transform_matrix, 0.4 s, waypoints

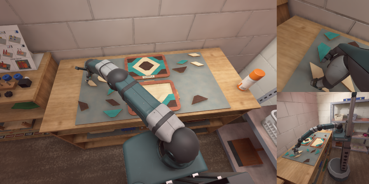R 720 404 80, -16 43 -89, 95 -16 -25, 37, tips 15 11 124, 15 83 125, 6 43 74. Base. Head -13 57. Camera 8 158 877, 53 -12 -84, -22 -98 0
matrix: 0.254 0.954 -0.157 0.720 0.886 -0.165 0.433 0.404 0.388 -0.250 -0.887 0.080; gripper: 0.037; thumb: 0.015 0.011 0.124; index: 0.015 0.083 0.125; middle: 0.006 0.043 0.074
base: 0.000 0.000 0.000
head: -0.220 1.001

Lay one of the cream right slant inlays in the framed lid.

matrix: 0.255 0.954 -0.157 0.720 0.886 -0.165 0.434 0.404 0.388 -0.250 -0.887 0.057
